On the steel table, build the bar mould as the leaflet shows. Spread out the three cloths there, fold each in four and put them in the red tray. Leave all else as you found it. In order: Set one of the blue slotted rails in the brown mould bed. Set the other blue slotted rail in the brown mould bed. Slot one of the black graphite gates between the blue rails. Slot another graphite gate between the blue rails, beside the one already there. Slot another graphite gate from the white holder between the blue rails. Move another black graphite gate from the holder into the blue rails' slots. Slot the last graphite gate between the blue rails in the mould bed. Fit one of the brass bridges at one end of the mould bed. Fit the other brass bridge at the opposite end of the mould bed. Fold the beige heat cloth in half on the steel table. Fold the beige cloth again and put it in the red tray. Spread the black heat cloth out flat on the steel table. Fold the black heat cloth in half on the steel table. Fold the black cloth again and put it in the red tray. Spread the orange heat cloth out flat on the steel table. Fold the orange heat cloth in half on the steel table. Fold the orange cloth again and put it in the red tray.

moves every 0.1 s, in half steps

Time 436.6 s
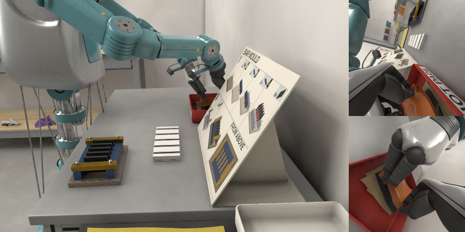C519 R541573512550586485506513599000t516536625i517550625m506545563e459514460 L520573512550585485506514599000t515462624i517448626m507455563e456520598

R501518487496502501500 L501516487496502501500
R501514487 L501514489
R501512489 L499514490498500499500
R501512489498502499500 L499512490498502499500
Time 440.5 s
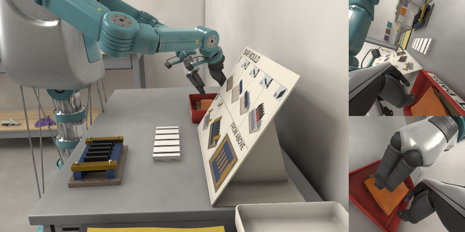C519 R539565509547587486506513599012t515527625i515566625m507543575e458511453 L517565508547587486505513599013t515473624i515433625m506457574e462511599

R484458531506496507500 L484458531506496507500
R488468524505498505500 L488468524504498505500
R492480515503498503500 L492482515503498503500
R495492505 L495490505
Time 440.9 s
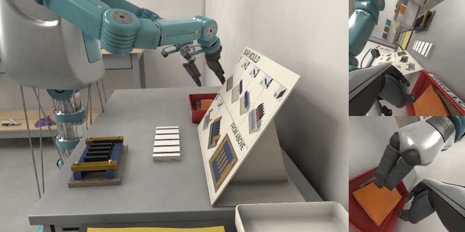C519 R536558514544589490504510599012t515527625i515566625m507543575e459509453 L514559513544589489503510599013t515473624i515433625m506457574e463508606

R499498502
hold
hold
hold
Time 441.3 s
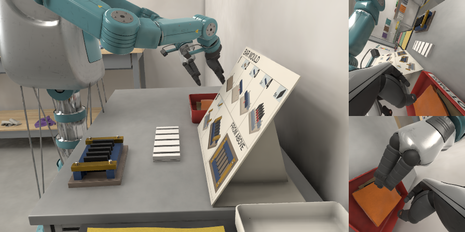C519 R536558514544589490503510599012t515527625i515566625m507543575e459509453 L514558514544589490502510599013t515473624i515433625m506457574e463508606

R499498496502500499500t500495500i500505500 L498500507501500502500t500506500i500494500
R498494492502500501500t500489500i500511500 L495498518503498503500t500512500i500489500
R494490485504500501500t500484500i500515500 L491492534504496505500t500516500i500484500
R491484482506498500500t500482500i500517500 L486490547505492505500t500518500i500482500
